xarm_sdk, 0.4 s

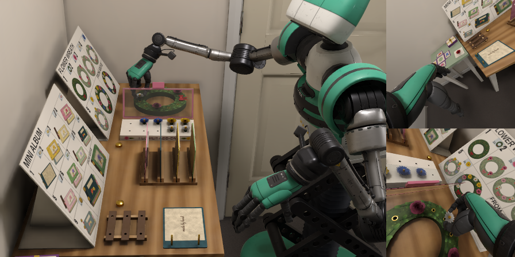R 608 -438 51, 0 1 -100, 82 57 1, 15, tips 16 25 124, 16 66 125, 7 45 63, -10 42 56, -22 42 51. L 360 473 206, 0 0 -100, -100 0 0, 96, tips 15 12 123, 21 -106 124, 4 -106 125, -13 -107 122, -28 -104 102. Base. Camera 630 1263 924, -12 -85 -52, -99 12 3
right.set_servo_cartesian([608.0, -437.8, 50.9, 179.7, -0.3, 125.0])
right.set_gripper_position(136)
right.move_thumb(15.9, 25.2, 123.9)
right.move_index(15.7, 66.3, 125.1)
right.move_middle(6.7, 44.7, 63.1)
right.move_ring(-9.9, 42.4, 56.1)
right.move_little(-21.9, 42.1, 51.0)
left.set_servo_cartesian([360.1, 472.9, 206.1, 180.0, 0.0, -90.1])
left.set_gripper_position(850)
left.move_thumb(15.0, 12.0, 123.1)
left.move_index(21.1, -105.6, 124.2)
left.move_middle(4.0, -106.2, 125.3)
left.move_ring(-12.6, -106.9, 121.5)
left.move_little(-28.2, -104.4, 102.2)
base.move(0.0, 0.0, 0.0)

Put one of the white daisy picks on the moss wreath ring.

right.set_servo_cartesian([608.2, -438.2, 40.7, 179.7, -0.2, 125.0])
right.set_gripper_position(0)
right.move_thumb(17.1, 36.1, 121.2)
right.move_index(17.0, 55.6, 122.2)
right.move_middle(6.7, 44.8, 63.1)
right.move_ring(-10.0, 42.7, 56.1)
right.move_little(-21.5, 42.1, 50.9)
left.set_servo_cartesian([360.2, 473.1, 206.0, 180.0, 0.0, -90.1])
